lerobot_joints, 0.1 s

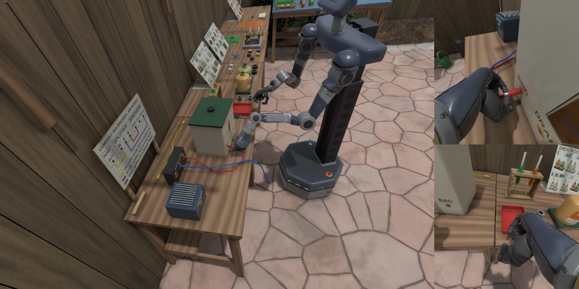R joints 30 14 -72 118 -21 -94 87, 440 -64 909, 29 33 -90, 76 -65 0, 15, tips 17 26 107, 17 68 108, 6 44 74, -10 40 66, -22 39 60. L joints 7 37 -19 61 -23 -61 96, 695 243 842, 51 -21 -83, -38 -93 1, 0, tips 17 -35 107, 19 -53 109, 6 -46 62, -11 -43 56, -22 -42 50. Torso joints 588. Base. Camera 779 1212 1868, 1 -71 -71, -98 13 -14
{"right_j1.pos": 30.4, "right_j2.pos": 14.3, "right_j3.pos": -72.0, "right_j4.pos": 117.9, "right_j5.pos": -21.3, "right_j6.pos": -94.3, "right_j7.pos": 86.9, "right_grip.pos": 15, "right_thumb_x.pos": 17.2, "right_thumb_y.pos": 25.9, "right_thumb_z.pos": 106.6, "right_index_x.pos": 17.2, "right_index_y.pos": 67.8, "right_index_z.pos": 107.5, "right_middle_x.pos": 6.4, "right_middle_y.pos": 43.7, "right_middle_z.pos": 74.2, "right_ring_x.pos": -10.2, "right_ring_y.pos": 40.0, "right_ring_z.pos": 66.1, "right_little_x.pos": -21.7, "right_little_y.pos": 38.8, "right_little_z.pos": 59.8, "left_j1.pos": 7.3, "left_j2.pos": 36.6, "left_j3.pos": -19.0, "left_j4.pos": 61.2, "left_j5.pos": -22.6, "left_j6.pos": -60.7, "left_j7.pos": 96.1, "left_grip.pos": 0, "left_thumb_x.pos": 17.3, "left_thumb_y.pos": -34.5, "left_thumb_z.pos": 106.9, "left_index_x.pos": 18.8, "left_index_y.pos": -52.8, "left_index_z.pos": 108.7, "left_middle_x.pos": 6.4, "left_middle_y.pos": -45.5, "left_middle_z.pos": 62.2, "left_ring_x.pos": -10.6, "left_ring_y.pos": -43.5, "left_ring_z.pos": 55.9, "left_little_x.pos": -22.0, "left_little_y.pos": -42.1, "left_little_z.pos": 50.3, "t1.pos": 587.7, "forward.pos": 0.0, "left.pos": 0.0, "turn_left.pos": 0.0}

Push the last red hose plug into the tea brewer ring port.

{"right_j1.pos": 30.8, "right_j2.pos": 14.2, "right_j3.pos": -71.9, "right_j4.pos": 117.8, "right_j5.pos": -21.1, "right_j6.pos": -93.9, "right_j7.pos": 86.7, "right_grip.pos": 16, "right_thumb_x.pos": 17.7, "right_thumb_y.pos": 25.9, "right_thumb_z.pos": 106.6, "right_index_x.pos": 17.0, "right_index_y.pos": 67.9, "right_index_z.pos": 108.3, "right_middle_x.pos": 6.4, "right_middle_y.pos": 43.8, "right_middle_z.pos": 74.4, "right_ring_x.pos": -10.3, "right_ring_y.pos": 39.9, "right_ring_z.pos": 66.1, "right_little_x.pos": -21.4, "right_little_y.pos": 38.8, "right_little_z.pos": 59.8, "left_j1.pos": 6.1, "left_j2.pos": 38.1, "left_j3.pos": -19.2, "left_j4.pos": 59.7, "left_j5.pos": -22.7, "left_j6.pos": -60.2, "left_j7.pos": 96.9, "left_grip.pos": 0, "left_thumb_x.pos": 20.9, "left_thumb_y.pos": -57.9, "left_thumb_z.pos": 89.9, "left_index_x.pos": 25.8, "left_index_y.pos": -27.5, "left_index_z.pos": 87.2, "left_middle_x.pos": 6.4, "left_middle_y.pos": -45.4, "left_middle_z.pos": 61.6, "left_ring_x.pos": -10.8, "left_ring_y.pos": -43.5, "left_ring_z.pos": 56.0, "left_little_x.pos": -21.4, "left_little_y.pos": -41.7, "left_little_z.pos": 50.7, "t1.pos": 587.9, "forward.pos": 0.0, "left.pos": 0.0, "turn_left.pos": 0.0}
